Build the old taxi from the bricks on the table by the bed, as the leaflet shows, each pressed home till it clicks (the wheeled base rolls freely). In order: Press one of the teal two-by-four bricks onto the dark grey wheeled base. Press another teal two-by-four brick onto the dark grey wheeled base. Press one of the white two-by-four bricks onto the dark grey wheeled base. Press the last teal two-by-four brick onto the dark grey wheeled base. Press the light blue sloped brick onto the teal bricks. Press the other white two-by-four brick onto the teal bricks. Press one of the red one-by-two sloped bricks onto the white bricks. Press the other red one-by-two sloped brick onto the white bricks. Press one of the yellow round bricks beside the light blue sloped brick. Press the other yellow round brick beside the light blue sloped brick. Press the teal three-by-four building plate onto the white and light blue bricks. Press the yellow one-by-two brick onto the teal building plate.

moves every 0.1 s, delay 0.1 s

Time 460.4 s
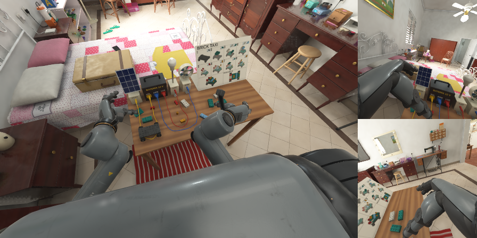C560 R563607330502562578600502495096t517487622i529606624m506607625r482607621e577615225 L448603327533562571577526442096t517513622i529394624m506393625r482393621e417608201

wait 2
Rr501490501
Rr504458495
Rr505437468
Rr503450449
Rr501478455
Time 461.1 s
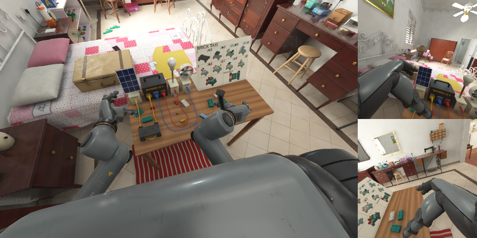C560 R563607330502562578600502495096t517487622i529606624m506607625r487550602e577615225 L448603327533562571577526442096t517513622i529394624m506393625r482393621e417608201

hold
Rr500500492
hold
R493503502500495500500t500506502i499494501m500494500
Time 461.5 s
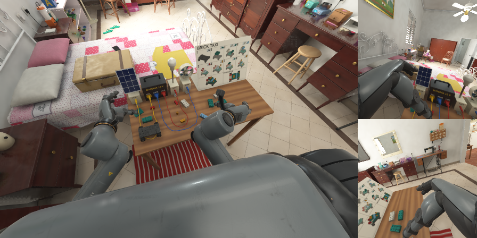C560 R563607330502562578600502495096t517487622i529606624m506607625r487540568e577615225 L448603327533562571577526442096t517513622i529394624m506393625r482393621e417608201

R481509504499487500500t500511502i499489501m500488500
R470515507498479500500t500512501i499489501m500488500
R462518510498474500500t500512500i499488500m500488500
R458519513499471500500t500510500i499488500m500488500e527493506
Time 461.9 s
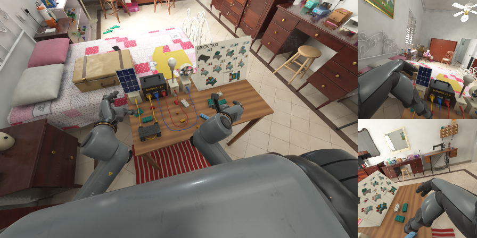C560 R552612333485564575598502518079t517499624i528594625m506595625r487540567e583613224 L448603328533562571577526442096t517513622i529394624m506393625r482393621e417608201

R457519515500469500500t500512500i499489500m500488500e530492512
R458519517501469500500t500513500i499489500m500488500e528493517
R459518518502468501500t500507500i500498500m500498500r500500499e526494522
R460517521503468503500t501520497i499491499m500492498r500500497e526494528
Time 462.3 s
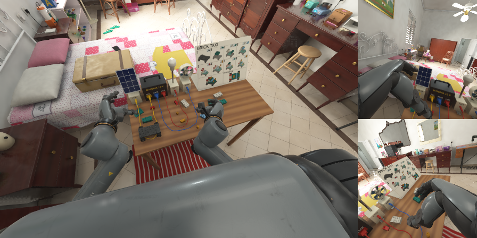C560 R532620339454564562581501559050t517513624i527579625m506580625r487540567e594610231 L448603327533562571577526442096t517513622i529394624m506393625r482393621e417608200

R462515524503469504500t500501500i500498500m500497500r500500501e525493536
R463514528503469503500t500506499i500494499m500494499r500500501e523491546
R463514530502469502500t499493501i500502500m500501501e520489557
R461515528499471498500e515486567
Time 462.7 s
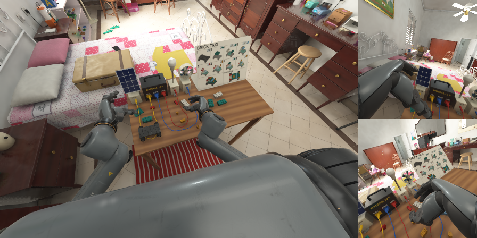C560 R516626347430560540550501586039t517521623i526575625m506576624r487540567e601608245 L448603328533562571577526442096t517513622i529394624m506393625r482393621e417608201

R458517523498474491500e506483574
R455519515497477484500e494483573
R454520507497480479500e481485568
R453521501499482476500
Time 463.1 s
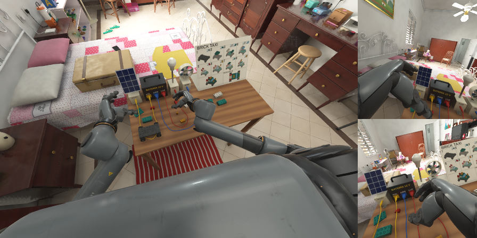C560 R495635355431572507510500600044t516516624i526577624m506577625r487540567e600601281 L448603327533562571578526442096t517513622i529394624m506393625r482393621e417608200

R453521498501483475500
R452522495502484475500
R452522494504484475500e446495538
R455523493505485476500e444493531
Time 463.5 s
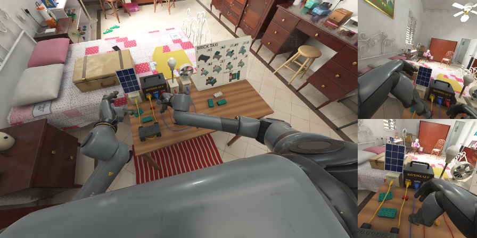C560 R475646354461592495484499599044t516516624i526577624m506577625r487540567e579599300 L448603327533562571578526442096t517513622i529394624m506393625r482393621e417608200

R458524493505487478500e444494522
R469524495503491485500e455497511
R484524497501495493500
R496518499501498498500
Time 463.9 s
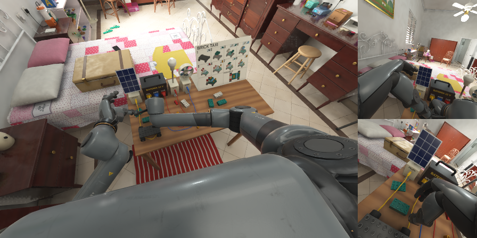C560 R461655351488599496469500595044t516516624i526577624m506577625r487540567e563597306 L449603327533562571578525442096t517513622i529394624m506393625r482393621e418608200

hold
hold
hold
hold
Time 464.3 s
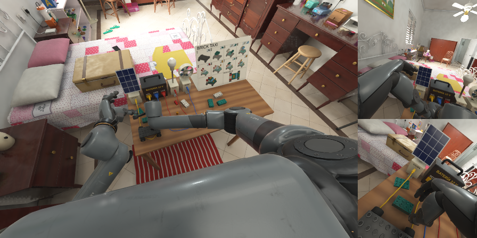C560 R459660351490599497467500594044t516516624i526577624m506577625r487540567e560598305 L448603327533562571577526442096t517513622i529394624m506393625r482393621e417608200

R491504499
R484509498
R484513498
R488516498t500503500i500498500m500497500
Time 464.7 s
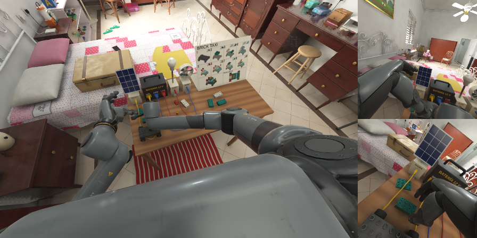C560 R455663350490599496467500594044t516516624i526577624m506577625r487540567e554599304 L448603327533562571577526442096t517513622i529394624m506393625r482393621e417608200

R494517499t501506499m500498499
R498514500t501515497i500494499m500494498r500500498
R500508500500500500500t500503500i500499500m500499500r500501500
Rt500496501r500500501
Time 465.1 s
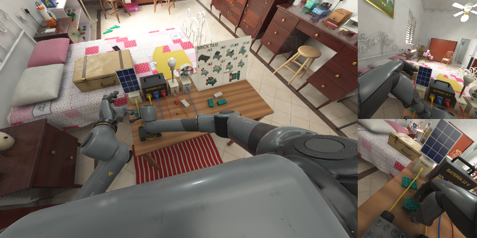C560 R453669350490599496467500594031t517526622i526573624m506573623r487540566e551600302 L448603327533562571577526442096t517513622i529394624m506393625r482393621e417608200

Rt500492501r500500501
Rt500500501i500498500m500498500
Rt500505500i500496500m500495500
Ri500496500
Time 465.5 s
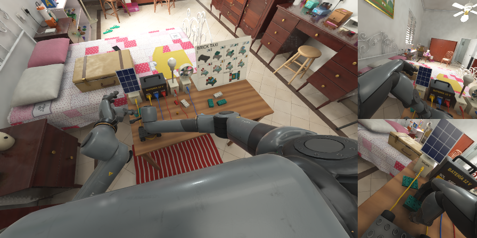C560 R453670350490599496467500594036t517521624i526574624m506573624r487540567e551600302 L448603327533562571577525442096t517513622i529394624m506393625r482393621e417608200

Rt500505500i500496500m500496500
Rt500499500i500496500m500495500
Rt500506498i500498499m500497499
Rt502523493i499490498m500491497r500500498
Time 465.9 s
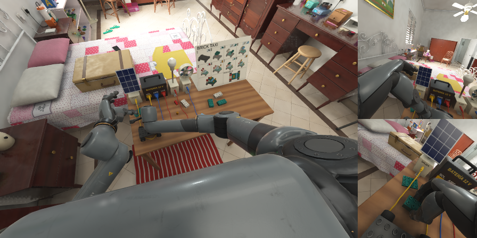C560 R453669350490599496467500594029t517523624i526569625m506568625r487540567e551600302 L448603327533562571577525442096t517513622i529394624m506393625r482393621e417608200

Rt504539484i499484495m500485493r500500497
Rt505541482i498480494m500481492r500500497
Ri498479493m500479491r500500497
Rr500500497
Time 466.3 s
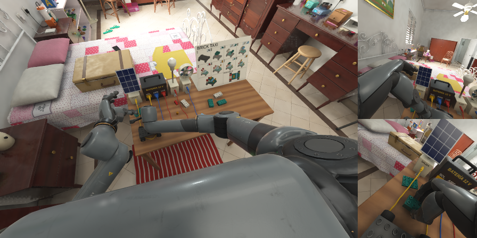C560 R453670350490599496467500594025t516527623i526569624m506569624r487541564e551600302 L448603327533562571577525442096t517513622i529394624m506393625r482393621e417608200

Rr500500497
Rr500500497
L498499500500501500500
Rr500501497 L486497499499504499500
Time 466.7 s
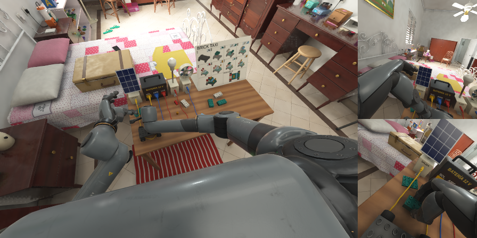C560 R453670350490599496467500594025t516527623i526569624m506569624r487541560e551600302 L448603327533562571577526442096t517513622i529394624m506393625r482393621e417608200

R500498500 L471493498499508499500
R500485499e505495507 L458490497499511498500e459459482
R500470497500500501500t506539482r500501499 L451488496498513497500e453443480
R504463488497500509500 L449486496497514497500e455429482
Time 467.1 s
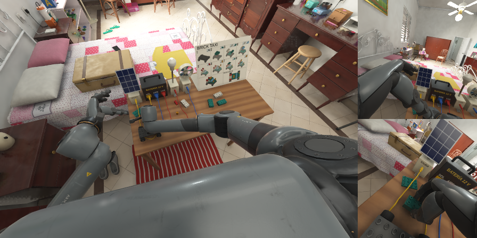C560 R453665350490599497467500594025t516527623i526569624m506569624r487542557e553599305 L435600326544562565570522432096t517513622i529394623m506393625r482393621e401591193

R509464477496500514500 L451485495497514497500e461419487
R512475471499500508500 L459485495497511496500
R510486470502500498500 L467486495497509496500
R508492471504500492500 L468488495498508497500
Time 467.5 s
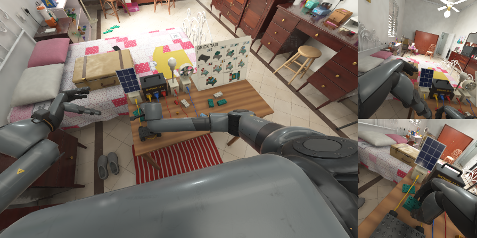C560 R456652340478597495467498594025t516527623i526569624m506569624r486542557e565600303 L415593324559562552556516419096t517513622i529394623m506393625r482393621e387556190

R505497479503500493500 L474490496498505498500
R502502490501500496500 L484492497498502498500
R502505496 L489490499500501499500
R501505497500499499500 L490490499500501499500
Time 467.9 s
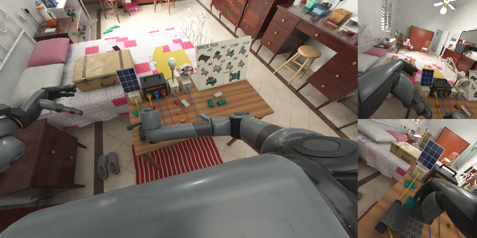C560 R459651333486599498467497594025t516527623i526569624m506569624r486542557e565601302 L407589322564561546550512414096t517513622i529394623m506393625r482393621e387538193

R501505498501499498500 L492494496498501498500
R500505498501500498500 L491497494497502498500
R500505498 L489498493
R501505497500500499500 L490496494498501499500
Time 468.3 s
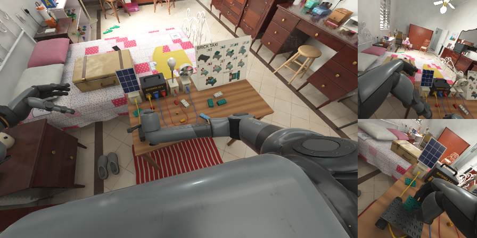C560 R459653332488599499467497594025t516527623i526569624m506569624r486542557e564602301 L402586320566561544549509413096t517513622i529394623m506393625r482393621e387535192

R501504497501500499500t507539482i498479493 L489493494498501498500
R501502499501500499500 L478485489497499497500
L469481483496497496500
L470483482496497496500
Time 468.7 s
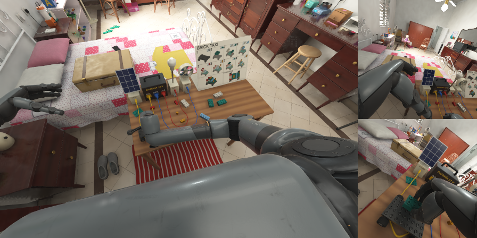C560 R459655331490599500467497594025t517527623i526569624m506568624r486542557e563602300 L394581316568560542550504413096t517513622i529394623m506393625r482393621e389537187

L478487487498498497500
L490493494
hold
hold
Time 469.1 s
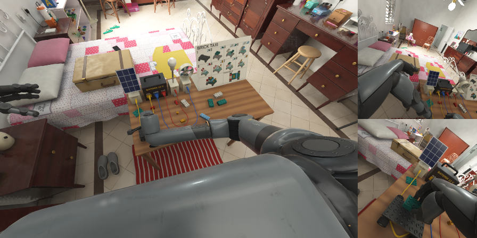C560 R459655331490599500467497594025t517527623i526569624m506568624r486542557e564602301 L387577311569559542552500415096t517513622i529394623m506393625r482393621e390538185

L500500501
R500500499
hold
hold
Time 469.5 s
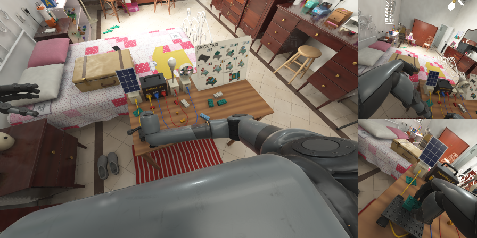C560 R459655331490599500467497594025t517527623i526569624m506568624r486542557e564602301 L387577311569559542552500414096t517513622i529394623m506393625r482393621e390538185

hold
hold
L501500500
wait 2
R500501500
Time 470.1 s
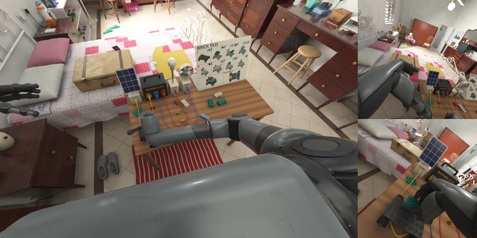C560 R459655331490599500467497594025t517527623i526569624m506568624r486542557e564602301 L387577311569559542552500414096t517513622i529394623m506393625r482393621e390538185

R500505500
R500509500500499501500
R500511501500498501500e501499501
R500510501
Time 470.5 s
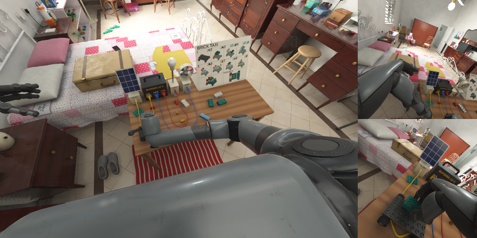C560 R459658331489599500465496594025t517527623i526569624m506568624r486542557e564603300 L387577311569559542552500414096t517513622i529394623m506393625r482393621e390538185

R500506501499499501500
R500502500
R500500500500500500500 L500499500
hold
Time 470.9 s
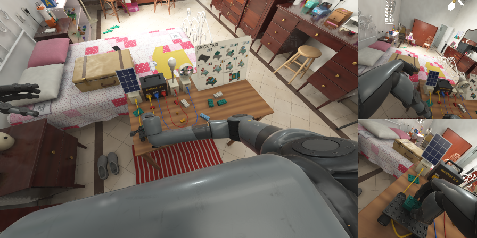C560 R459660331489599499465497593025t517527623i526569624m506568624r486542557e564603300 L387577311569559542552500414096t517513622i529394623m506393625r482393621e390538185

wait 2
R500501500
R500503500500500499500
R501503498
R501502498
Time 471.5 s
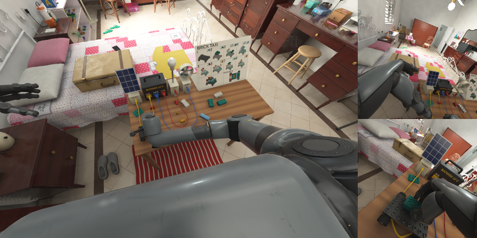C560 R459660331490599499465497593025t517527623i526569624m506568624r486542557e563603300 L387576311569559542552500414096t517513622i529394623m506393625r482393621e390538185

R501503499
R501505500
R502509500499500499500
R503513500
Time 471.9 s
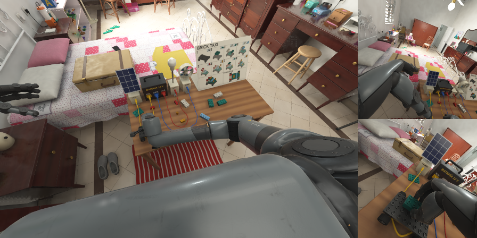C560 R459661331489599499464497593025t517527623i526569624m506568624r486542557e563603300 L387576311569559542552500414096t517513622i529394623m506393625r482393621e390538186

R504516500498501498500
R505519501t505540481m500480491
R504518500
R505518500
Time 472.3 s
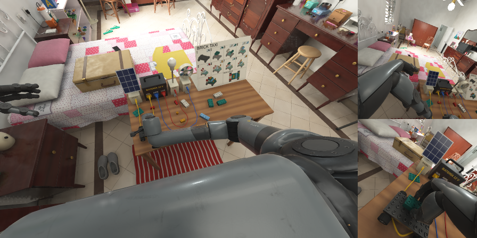C560 R459662332490599499465497593025t517527623i526569624m506568624r486542557e563603300 L387576312569559542552500414096t517513622i529394623m506393625r482393621e390538186

hold
hold
hold
R503509500499500499500
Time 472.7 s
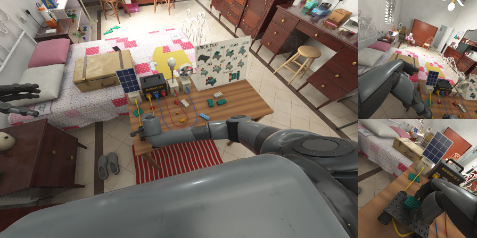C560 R459662332489599499465497594025t517528623i526569624m506568624r486542557e563603300 L387576312569559542552501414096t517513622i529394623m506393625r482393621e390538186

R502501500500500500500
R505499501
R511500503e510496502
R516500504e514494503
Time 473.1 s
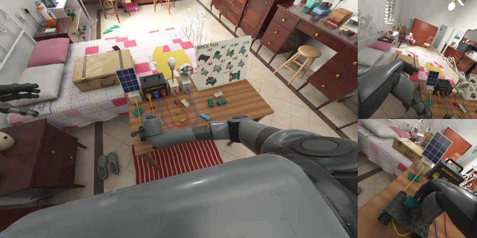C560 R461661331489599499465497594025t517528623i526569624m506568624r486542557e566603299 L387577311569559542552500414096t517513622i529394623m506393625r482393621e390538185

R517500505
R515500505
R512500504
R507500502
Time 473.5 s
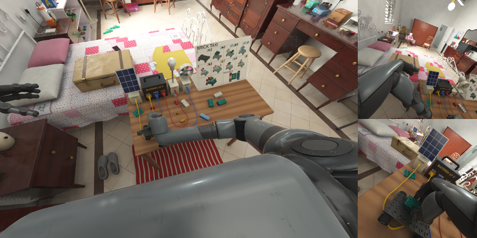C560 R467662334489599499465497594025t517528623i526569624m506569624r486542557e571602300 L387577311569559542552500414096t517513622i529394623m506393625r482393621e390538185

hold
hold
R500500500
hold
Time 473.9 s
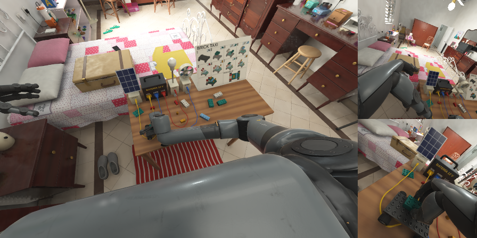C560 R469662334489599499465497594025t517528623i526569624m506569624r486542557e572602300 L387577311569559542552500414096t517513622i529394623m506393625r482393621e390538185

hold
hold
Rt504531488i499484496m500484494
Rt501511497i500495499m500494498
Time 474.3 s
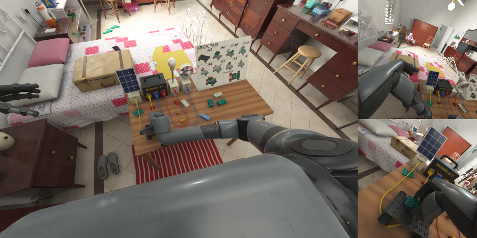C560 R469662334489599499465497594025t517528623i526569624m506569624r486542557e572602300 L387577311569559542552500414096t517513622i529394623m506393625r482393621e390538185

Rt500499500i500501500m500501500
Rt500499500i500501500
Rt500499500i500502500m500501500
Rt500499500i500502500m500502500
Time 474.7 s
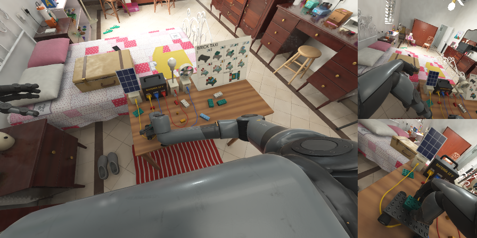C560 R469662334489599499465497594030t516525623i526571625m506571624r486542557e572602300 L387577311569559542552500414096t517513622i529394623m506393625r482393621e390538185

Rt500494500i501505500m500506500r500499501
Rt500492500m500506500r500499505
Rt500494500i500502500m500503500r500498506
Rt500498500i500499500m500499500r500499506
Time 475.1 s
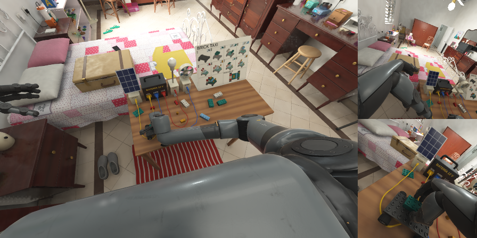C560 R469662334489599499465497594041t516519623i526576625m506576625r487541560e572602300 L387577311569559542552500414096t517513622i529394623m506393625r482393621e390538185

Rr500499505
Rm500499500
Rr500500502
hold
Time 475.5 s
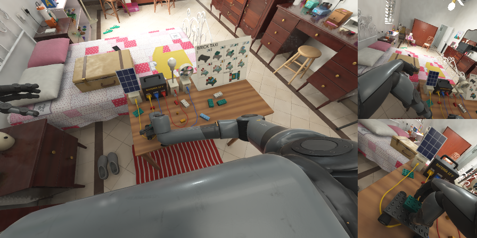C560 R469662334489599499465497594040t516518623i526575625m506575624r487540566e572602300 L387577311569559542552500414096t517513622i529394623m506393625r482393621e390538185

hold
R504486503499500502500t500494500i501506500m500506500
R511475507498501506500t500489500i501512500m500512500
R527478516496503513500t500484500i502516500m500516500
R542488525493505520500i501512500m500512500e555486486
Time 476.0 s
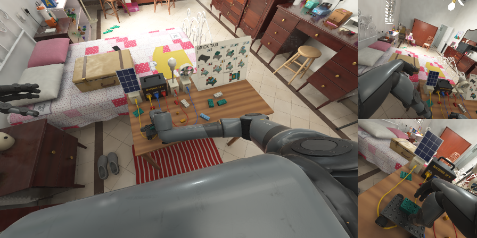C560 R472655336483598497466497594056t516511623i527584625m506583625r487540566e582599299 L387577311569559542552500414096t517513622i529394623m506393625r482393621e390538185

R550493530492506523500m500507500e557482481
R551495529493505523500e550482477
R550496528494505521500e542482477
R549497527495505519500e534482481
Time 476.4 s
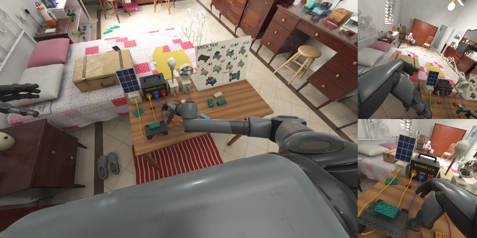C560 R492651349452587489474497597075t516501623i528592625m506593625r487540566e603591290 L387577311569559542552500414096t517513622i529394623m506393625r482393621e390538185

R550498525496505515500e527482485
R551499524497504511500
R551500524498504506500
R551502523499503502500
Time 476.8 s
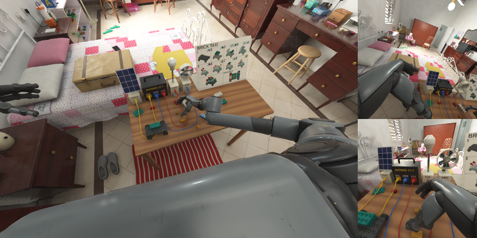C560 R514650360435575488481498598075t516501623i528593625m506593625r487540566e614582286 L387577311569559542552500414096t517513622i529394623m506393625r482393621e390538185

R550502521500503496500
R550502521501503490500
R549502521502503485500
R549502521502503482500
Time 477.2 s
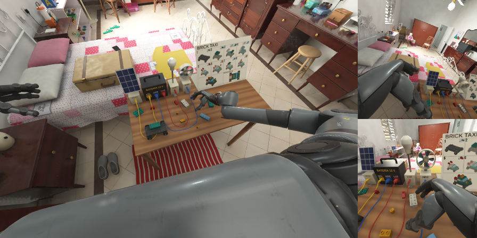C560 R536651370441580492485499599075t516501623i528593625m506593625r487540566e618570289 L387577311569559542552500414096t517513622i529394623m506393625r482393621e390538185

R548501521502503478500
R547501522502503475500e498472515
R544502522502503475500e495479515
R540504520502503477500
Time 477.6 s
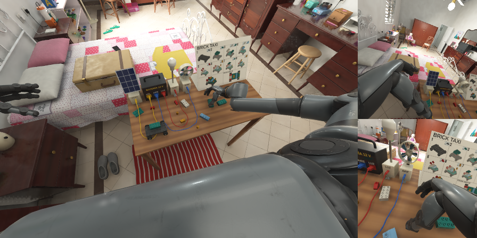C560 R557652380470595497490500599075t516501623i528593625m506593625r487540566e618559294 L387577311569559542552500415096t517513622i529394623m506393625r482393621e390538185

R527513513501502484500
R512520506500500492500
R504515501500500497500
hold
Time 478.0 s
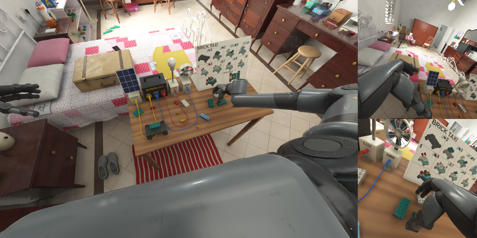C560 R567658385489599499492500600075t516501623i528593625m506593625r487540566e616561296 L387577311569559542552500415096t517513622i529394623m506393625r482393621e390538185

R499500500
hold
hold
hold
